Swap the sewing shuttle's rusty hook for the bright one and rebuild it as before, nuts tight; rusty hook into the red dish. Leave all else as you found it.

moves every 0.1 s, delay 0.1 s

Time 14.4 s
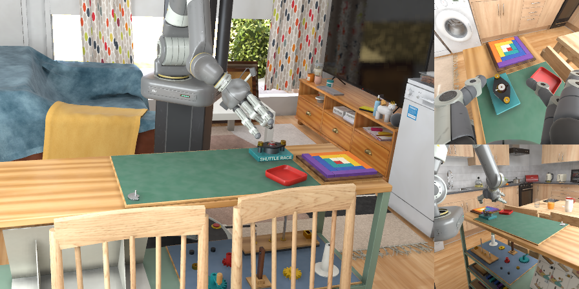C521 R549629659581558491489500401084t500445676i530623658m500552678r470623658e471504717

R500504501495496508500
R501506501493494512500
R503508502493492515500
R503510502492491516500
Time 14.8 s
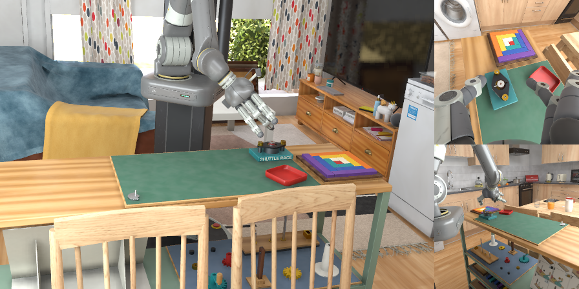C521 R550631660573568491496491400084t500445676i530623658m500552678r470623658e471503720

R503511501492490517500
R503511501493489517500
R503511501494489517500
R503511502494488517500
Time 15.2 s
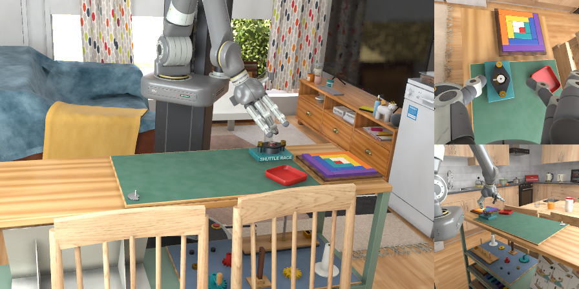C521 R552636660555583493516481403084t500445676i530623658m500552678r470623658e475503723

R503510502495488517500
R502510502496488517500
R503509501496487517500
R503507501497487517500
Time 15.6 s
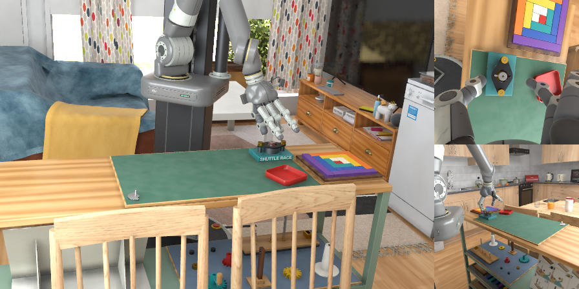C521 R553640661537593495536480409084t500445676i530623658m500552678r470623658e482504724

R502506502498488516500
R502506502499488515500
R502505501499489513500
R501504501500492510500t500504500m500496500
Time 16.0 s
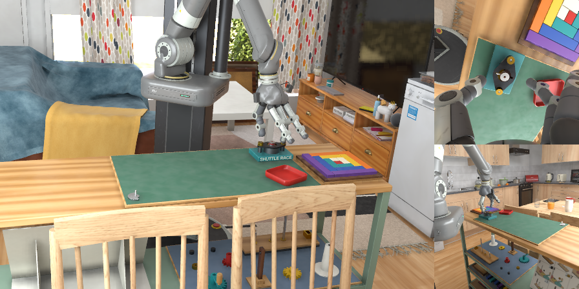C521 R555643661513599496559489420084t500445676i530623658m500552678r470623658e493507725

R500502502500495507500t500512493m500488491
R499501501500497504500t500512491
R499502500500498502500t500512488m500487485
R499503500t500512486m500488488
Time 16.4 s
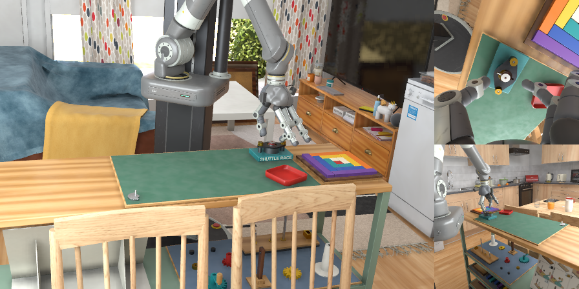C521 R556644662504600496565495424065t500454672i530623658m500542672r470623658e499510725

Rt500510490m500489492
R498501501t500507493m500490496
Rt500504497m500494499
Rt500503500m500495500
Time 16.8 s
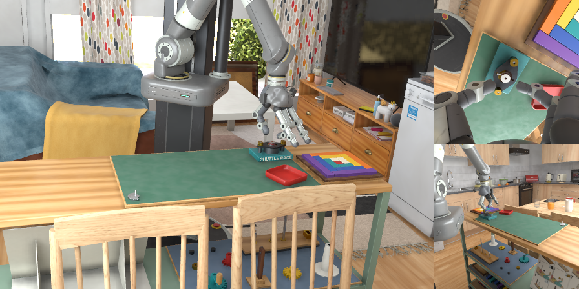C521 R556645662503600496566495425037t500467658i530623658m500528660r470623658e499510725

Rt500503501m500495500
Rt500505502
Rt500504500i500501499m500498499r500501499
Rt500508498i500499501m500492496r500499501
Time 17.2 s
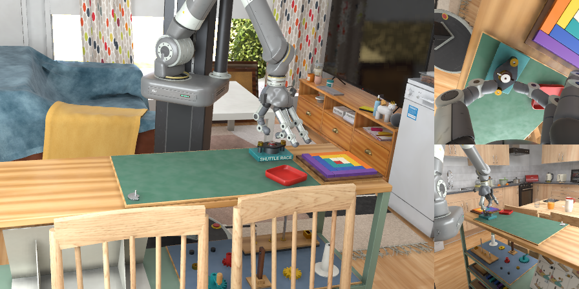C521 R556645662503600496566495425028t500471658i530623658m500522660r470623658e499510725

Rt500504500i500502498m500499500r500502498
R499500500t500502499i500501499m500496499r500501499
Rt500505498i500498502m500491497r500498502
Rt500501500i500503497m500502501r500503497
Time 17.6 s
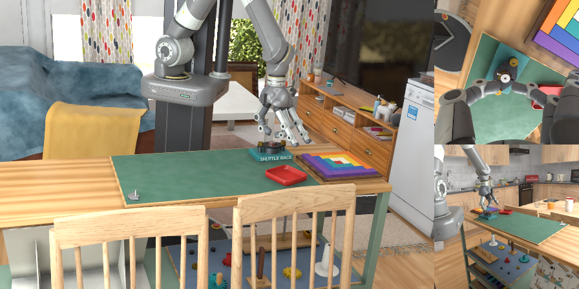C521 R556644661503600496566495425020t500476657i530622659m500519659r470622659e499510725

Rt500500501
hold
R499502501
R499505501i500504496r500504496
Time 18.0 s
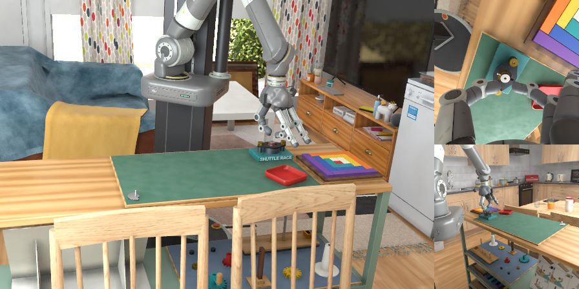C521 R556644661503600496566495425020t500477657i530622660m500520659r470622660e499510725

R498508501
R498509501
R499509501i500504496r500504496
R499508501
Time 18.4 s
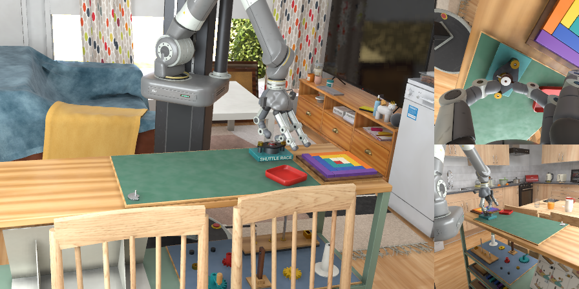C521 R556648662503600497566495425021t500476658i530622660m500521660r470622660e501511724

R499506501
R498504501
R498502500
hold
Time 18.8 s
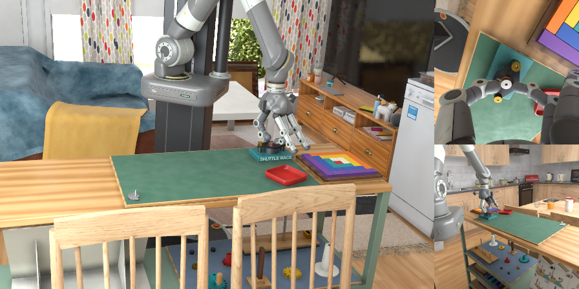C521 R556650662503600497566495425021t500476658i530622660m500521660r470622660e502512723

hold
Rt500504500i500503497m500496500r500503497
Rt500505500
Rm500496500
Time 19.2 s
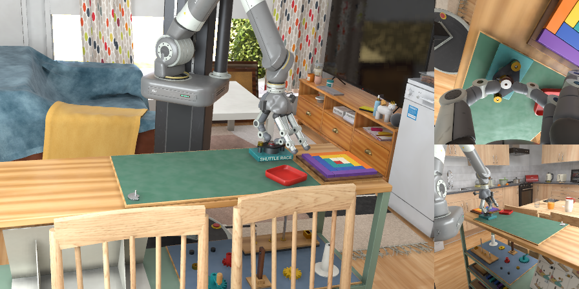C521 R556650662503600497566495425019t500478658i530622660m500520660r470622660e502512723

Rt500504500m500496500
Rt500503500m500496500
Rt500499500m500499500
Rt500501499i500501499m500497498r500501499
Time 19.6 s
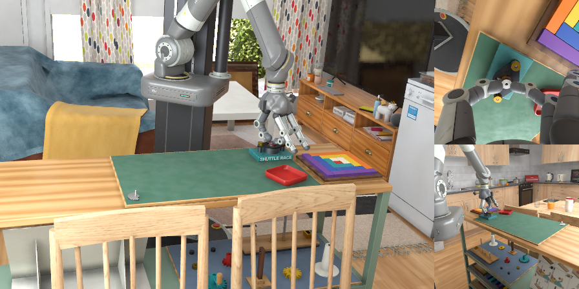C521 R556650662503600496566495425013t500481658i530621660m500517660r470621660e502512723

Rt500501498i500497502m500496497r500497502
Rt500503498i500494504m500495497r500494504
Ri500495504m500495498r500495504
Ri500498502r500498502
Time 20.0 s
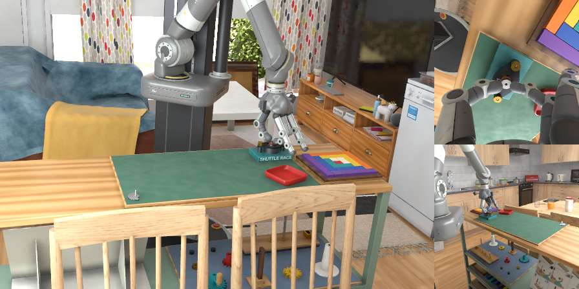C521 R556650662503600496566495425013t500480658i530615665m500516660r470615665e502512723

Ri500500499r500500499
Ri500500499r500500499
Ri500498501r500499501
R499498501i500493504r500493504
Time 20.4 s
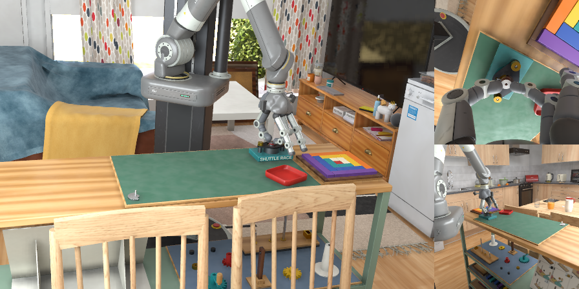C521 R556650662503600496566495425013t500480658i530611668m500516660r470611668e502512723

R499494501i500492505
R498488500r500499500
R498484499501503500500i500495503
R500488496501513500500
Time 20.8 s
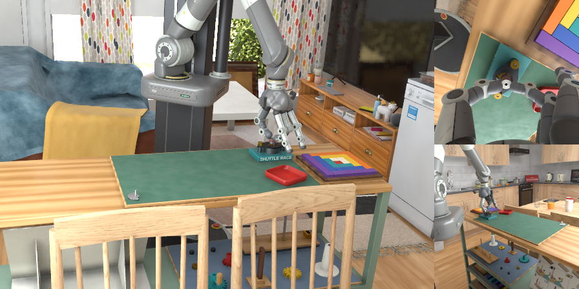C521 R556646662503600497565495424013t500480658i530604672m500516660r470602674e500511724

R502494492500524500500e528516498
R503498487500537500500e536521498
R504500484500547500500
R504505482500552500500
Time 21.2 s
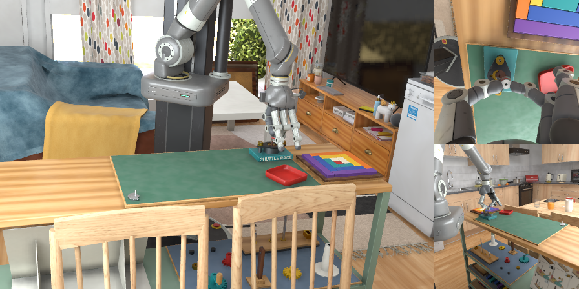C521 R557644658502600496535496406013t500480658i530601673m500516660r470604673e504512726

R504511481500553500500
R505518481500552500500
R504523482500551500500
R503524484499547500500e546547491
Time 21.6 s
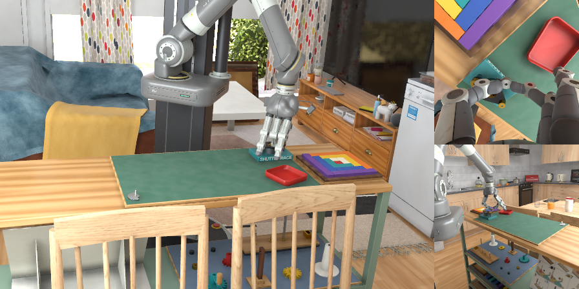C521 R560649649498600497448497415013t500480658i530601674m500516660r470604673e516520725

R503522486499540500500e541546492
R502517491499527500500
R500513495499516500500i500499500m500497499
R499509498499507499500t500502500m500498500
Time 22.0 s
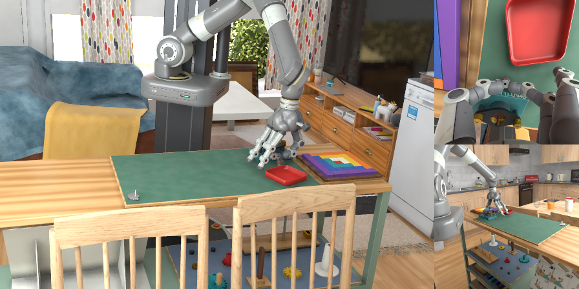C521 R562658643496600498412496452006t500483656i530601674m500512658r470604673e527532724

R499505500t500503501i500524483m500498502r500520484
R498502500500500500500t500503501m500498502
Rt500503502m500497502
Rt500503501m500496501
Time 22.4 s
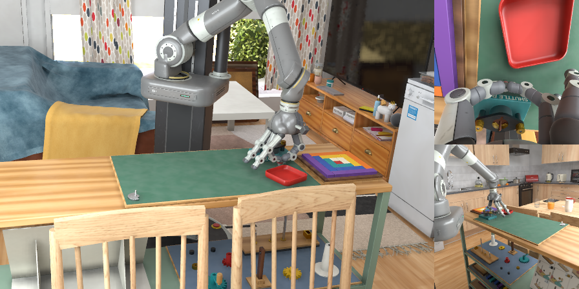C521 R562660643496600498410496456001t500486656i530621660m500510659r470616665e529534723

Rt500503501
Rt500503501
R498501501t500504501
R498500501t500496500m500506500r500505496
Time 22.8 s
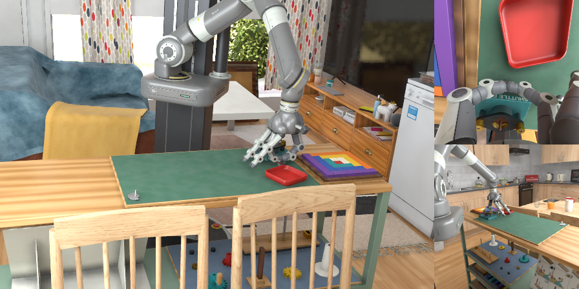C521 R562659643496600498410496456000t500488657i530624657m500508660r470619662e529534723

R498497501t500486502m500514500
R498493501r500505496
R498489500t500490500r500504496
R498488500t500497499
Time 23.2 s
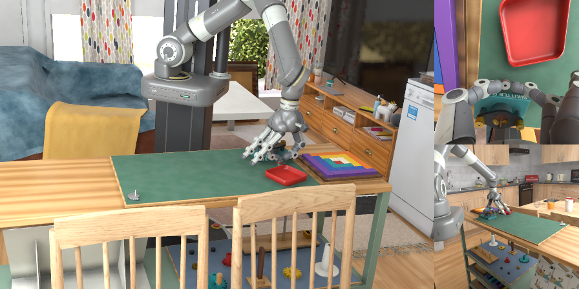C521 R562657643496600498410496456019t500478659i530624657m500520660r470623659e528533724

R498491500
R499494500r500501499
R499497500
hold
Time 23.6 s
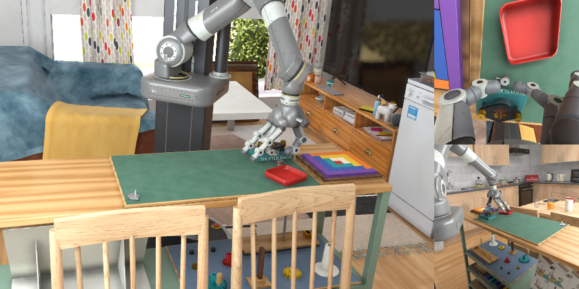C521 R562654643496600498410496456022t500476658i530624657m500522660r470625657e527531724

hold
R495497504500507499500m500499500
R491493508500517499500t500502499i500498502m500496498r500498502
R485486514500530499500t500502500i500501500m500498500r500500501
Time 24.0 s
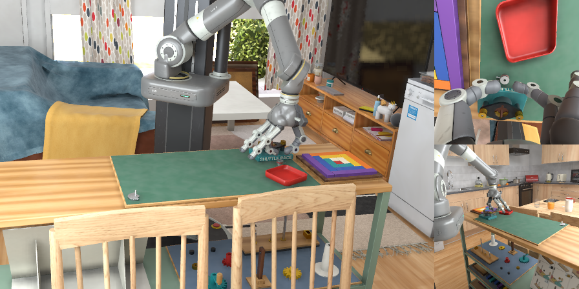C521 R561653644497600499407496463022t500476658i530624657m500521660r470625657e527530725

R481481519500541499500i500499501m500497499r500498501
R478481522500548499500t500503499i500495505m500496499r500494505e513506524
R477483522500550499500t500501500i500500499m500500501r500501499e513507524
R479490520500545499500i500503497m500501501r500503497e505501514
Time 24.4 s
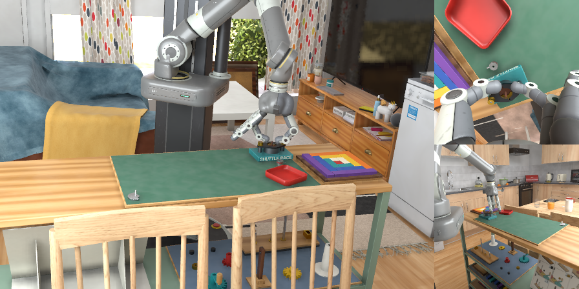C521 R552645652499600501404498527016t500479657i530621660m500517659r470618663e525526735

R481496517499538499500t500499501i500504496r500503497e496495502
R485499512499528500500r500505496e498498496
R491499507500517500500m500501500r500505496e504505494
R496501503500507500500r500508492e510510492
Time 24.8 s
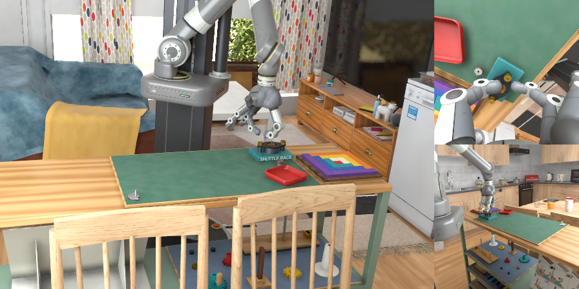C521 R546644659500600500430500571017t500478658i530624657m500519660r470619662e518518740

R498502502r500505496e513512491
R499501501r500502498e515514492
R499501500500500500500
hold
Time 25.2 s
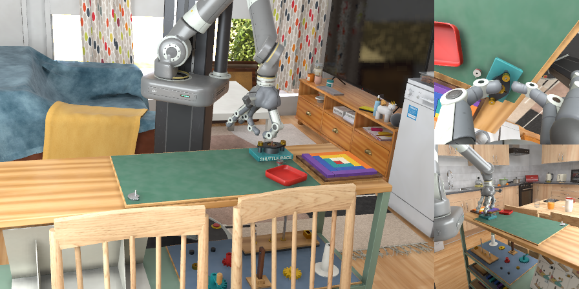C521 R545644659500600500432500573018t500478658i530624657m500520660r470625657e516517739

hold
hold
R498502500
R498506500
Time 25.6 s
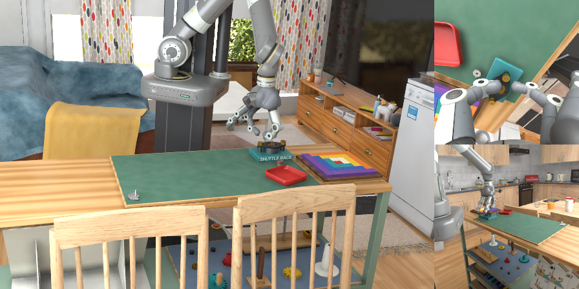C521 R546644659500600500432500574018t500478658i530624657m500520660r470625657e516517739

R498508500
R498508500
R498507500
R499506500
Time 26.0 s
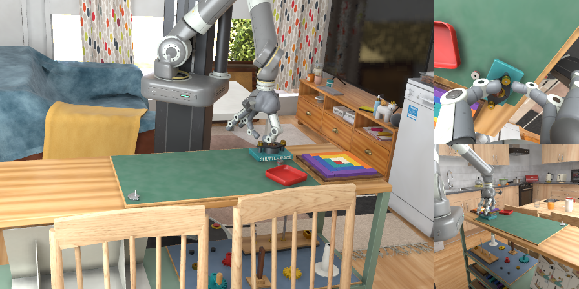C521 R545648659500600500432500574018t500478658i530624657m500520660r470625657e517518738

R499505501
R499503501
hold
hold
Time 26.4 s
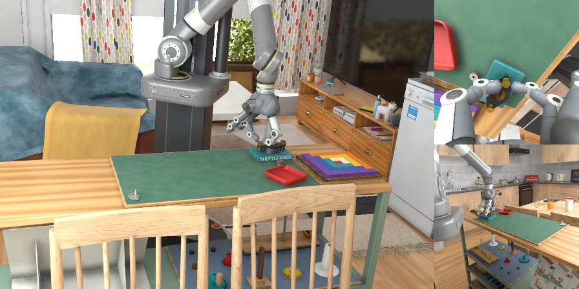C521 R545650659500600500432500574018t500478658i530624657m500520660r470625657e518519737

Rt500505500m500495500
hold
R498500500t500505500m500495500
Rt500504500m500495500
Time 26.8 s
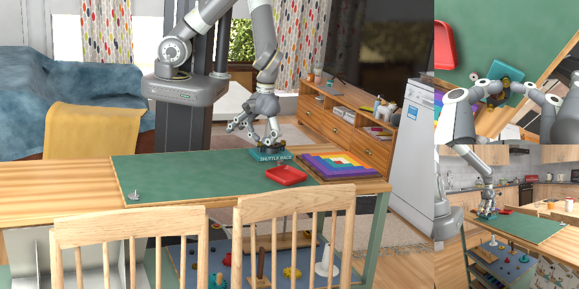C521 R545650659500600500432500574013t500481658i530624657m500517660r470625657e518519737

Rt500499500m500498500
Rt500501498i500498502m500497498r500498502
Ri500494505m500496497r500493506
Rt500503498i500493506m500495498r500493506
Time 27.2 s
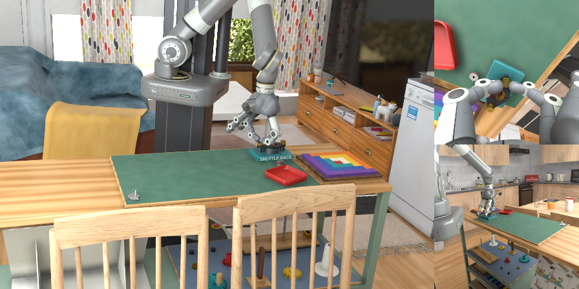C521 R545650659500600500432500574010t500481659i530624657m500515661r470625657e518519737

Ri500492506r500492506
Ri500492506r500492506
Ri500492506r500492506
Ri500493505r500492505
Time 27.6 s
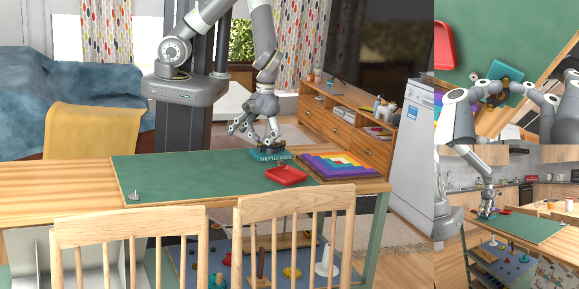C521 R545650659500600500432500574010t500481658i530614665m500514660r470614665e518519737

Ri500493505r500494504
R499500500500488500500
R499500500500466500500i500496502r500497502
R498500500500451500500
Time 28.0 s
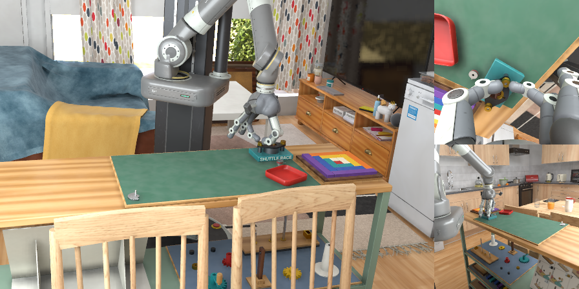C521 R545650659500600500422500563010t500481658i530607670m500515660r470608670e518519736

R498500500499447500500
R499500500499447499500
R499500500500447499500
R499500499500446500500
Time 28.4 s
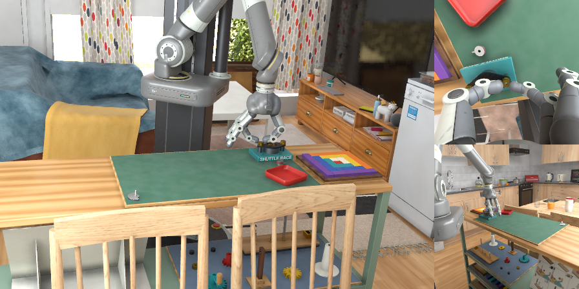C521 R545650659500600500400500497010t500481658i530605671m500515661r470606671e510514730

R499500500500447500500
R500500500500447500500
R500501500500447500500m500495497
R500500500500447500500
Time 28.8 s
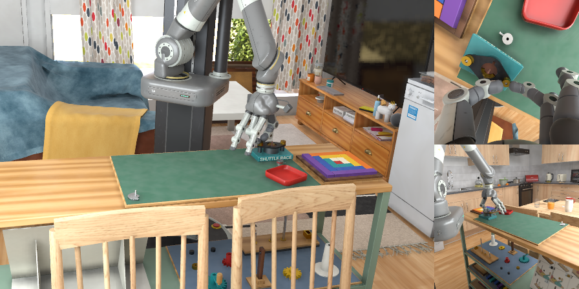C521 R545650659500600500443500418010t500481658i530605671m500515661r470606671e503512724

R500500500500447500500e507510483
R500501501500447499500
R499501501500447500500
R499501501501447500500
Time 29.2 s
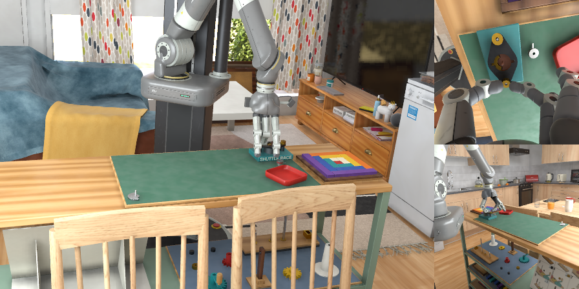C521 R546649658500600499521499402010t500481658i530605671m500515661r470606671e497511720

R499501501501447500500
R499500501500447500500
R499500501500447500500e508511483
R499500501500447500500
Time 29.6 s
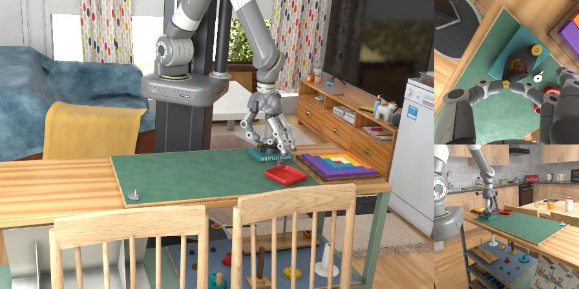C521 R546649659500600500580500441010t500481658i530605671m500515660r470606671e492511715

R498501501500447500500
R498501501500447500500
R498500501500447500500
R498500501501447500500
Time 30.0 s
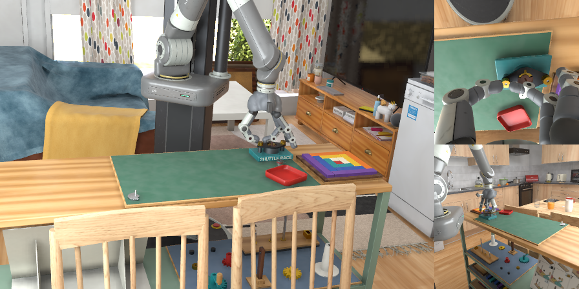C521 R546649659500600499596500529010t500481658i530605671m500515660r470606671e488511711

R498501501501447500500
R498501501500447499500e506514481
R498500501500447499500
R498500501500447500500
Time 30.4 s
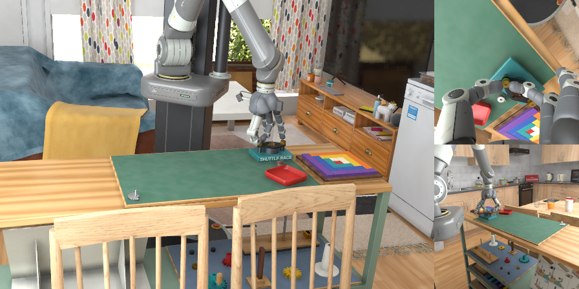C521 R546649659500600500553500585010t500481658i530605671m500515660r470606671e483511707

R499501500500447500500
R499500500500459500500
R499500500500481500500
hold
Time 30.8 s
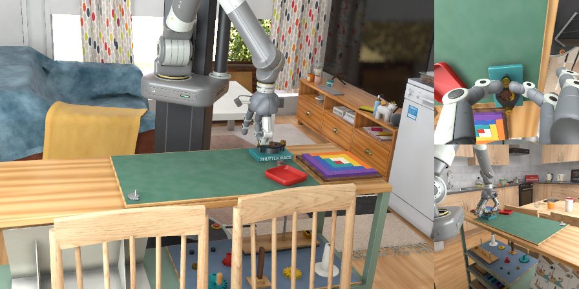C521 R546649659500600500479500598010t500481658i530605671m500515660r470606671e478513703

hold
Rt500502499m500496498
R498500501500505499500t500501500m500499500
R499500501500524499500t500499500m500501500
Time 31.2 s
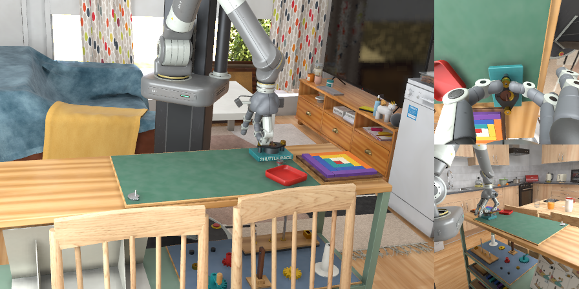C521 R546649659500600500478500598010t500481658i530605671m500515660r470606671e478513703

R499500501500543500500t500498500m500502500
R499501500500552500500t500497500m500503500
R499500500500553500500t500499500i500504497m500503500r500504497
R499500500500553500500i500511493r500511492e528509500
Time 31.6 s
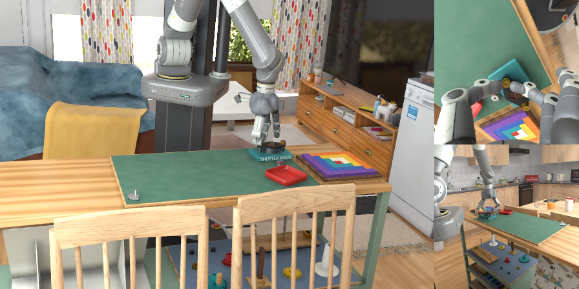C521 R546650659500600500543500591014t500479658i530605671m500517660r470606671e481512706

R499500501500553499500i500515490r500515490
R499500501500553499500i500514491r500512491
R498500500501553500500i500509493r500509493
R498500500501552500500
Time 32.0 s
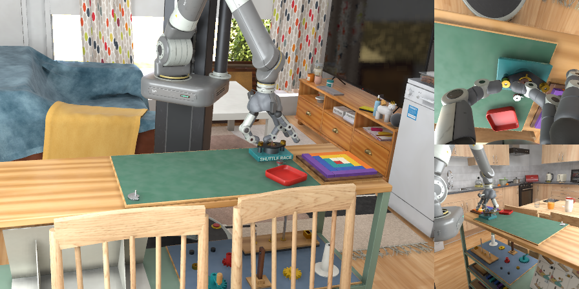C521 R546650659500600500592500540015t500480658i530620661m500518660r470619662e486511710

R498500501500552500500i500502498r500504497
R498500501500553500500i500504496e530510502
R499500500500553500500
R499501500500552500500
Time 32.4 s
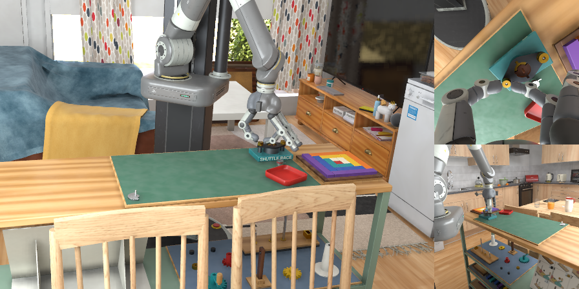C521 R546649659500600500587500451015t500480658i530621660m500518660r470625657e491511714

R498501500500553500500i500503497
R497500500500553500500
R498500501500553500500
R498501501500552500500i500503497
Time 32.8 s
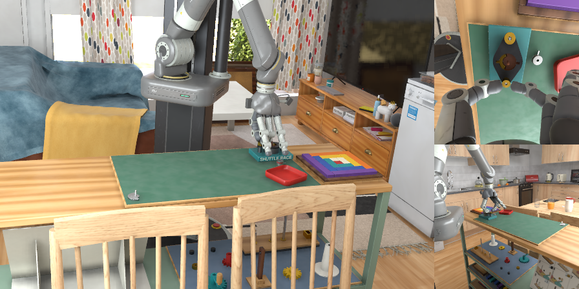C521 R546649658500600500524500403015t500480658i530621661m500518660r470625657e496511718

R498501501500552500500
R498500500500553500500e532515506
R498500500499553500500i500503497
R499500501499553500500
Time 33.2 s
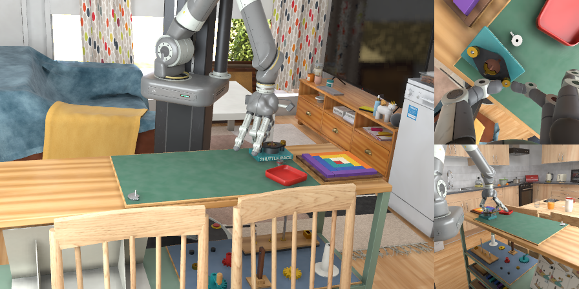C521 R545649659500600501455501411015t500480658i530619662m500518660r470625657e501512723

R498501501500552500500i500503497
R498501501500552500500i500503497
R499500501500553500500i500503497
R499500501500553500500i500503497
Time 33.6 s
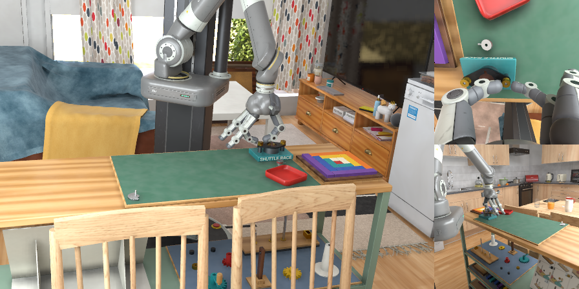C521 R545650659500600500404500472015t500480658i530617663m500518660r470625657e507513728

R499500500500552500500i500504496
R499500500500553500500
R499500501500549500500t500505500i500509492m500495500e537526512
R498500501500530500500
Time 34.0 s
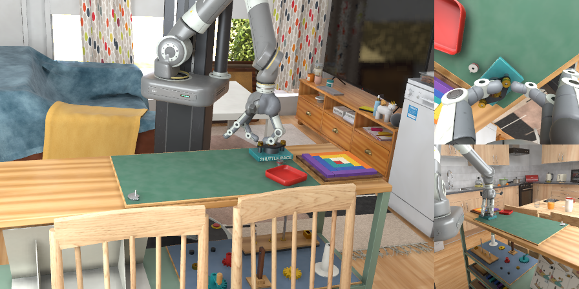C521 R545649659501600500419500559015t500480658i530615665m500518660r470625657e514517734

R498500500499511500500t500505500m500495500
R497501500t500500499
R498501500500497501500t500501498i500504496m500496498r500499501
R498501500500477501500t500502497i500501500m500495497r500495504
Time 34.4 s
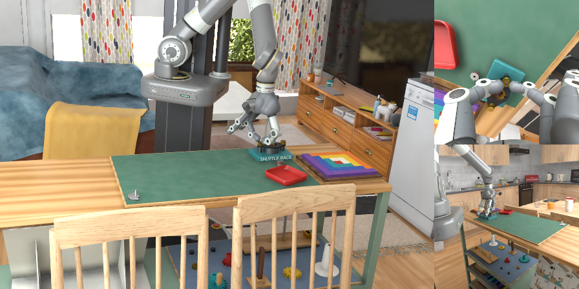C521 R546649659500600500432500573010t500482659i530620661m500515661r470625657e518519737

R498501500500456500500t500503498i500498502m500496497r500493506
R498500500500448499500i500497502r500493506
R498500499500447500500i500495504m500496498r500492506
R498500499500447500500r500494504
